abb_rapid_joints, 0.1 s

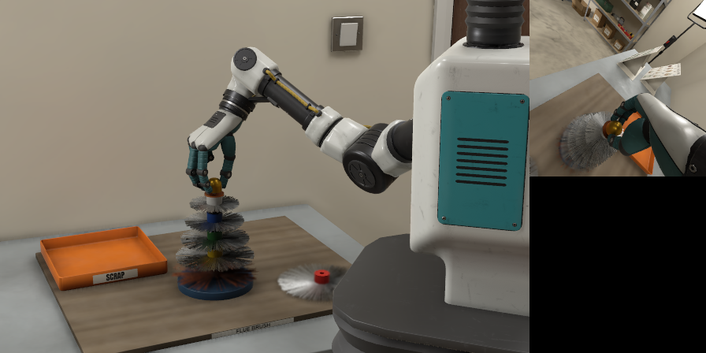R joints 43 37 78 66 -102 -52, 538 -396 982, 0 0 -100, 54 84 0, 21, tips 15 28 124, 24 64 126, 6 63 125, -10 43 56, -22 42 51. Torso joints 358. Base. Camera -97 1001 1468, 34 -89 -29, -93 -36 0
MoveAbsJ [43.4,36.9,78.1,65.8,-102.2,-52.4], vmax, fine, tool0;
g_MoveTo 20.9;
Set_thumb [15.0,28.1,124.4];
Set_index [24.4,64.5,126.0];
Set_middle [6.2,63.5,125.0];
Set_ring [-9.8,42.6,56.0];
Set_little [-22.1,41.8,50.7];
Set_torso [358.4];
Set_base [0.0,0.0,0.0];

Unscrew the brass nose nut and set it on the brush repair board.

MoveAbsJ [48.8,34.7,70.2,65.5,-109.3,-65.5], vmax, fine, tool0;
g_MoveTo 6.3;
Set_thumb [18.0,49.0,117.8];
Set_index [22.0,51.6,122.0];
Set_middle [5.9,55.8,121.2];
Set_ring [-9.9,42.6,56.0];
Set_little [-21.8,41.9,50.6];
Set_base [-0.1,0.0,0.0];
